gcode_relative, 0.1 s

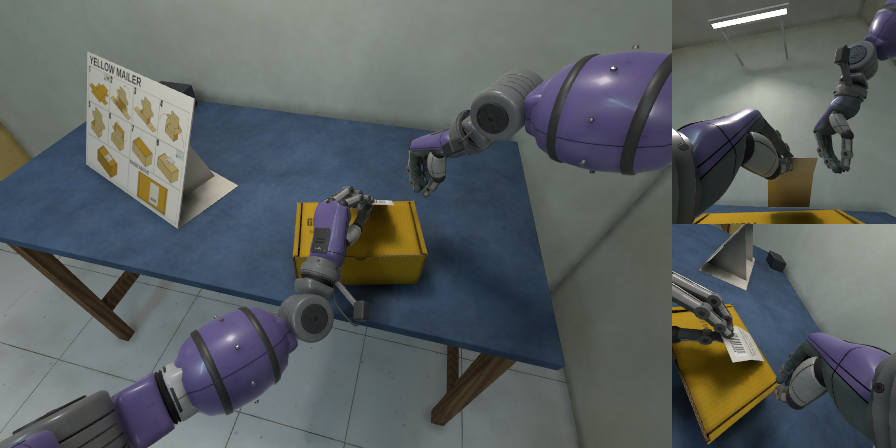R 602 -163 177, -7 -5 -100, 87 49 -9, 4, tips 16 39 122, 21 56 124, 4 60 125, -12 61 122. L 558 -53 179, 78 -58 -25, -45 -24 -86, 0, tips 15 -42 124, 21 -52 125, 5 -52 125, -12 -46 120. Base. Head 0 48. Camera 139 0 590, 67 0 -74, 0 -100 0

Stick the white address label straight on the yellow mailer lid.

T1 G91 G1 X0.0 Y0.0 Z0.0 A0.0 B0.0 C0.0 S0.0
T1 M100 (thumb) 1.3 10.1 -3.1
T1 M100 (index) 0.0 -5.2 -1.6
T1 M100 (middle) 0.0 -3.3 -0.2
T2 G91 G1 X0.2 Y0.3 Z-1.0 A-0.5 B0.0 C1.0 S0.0
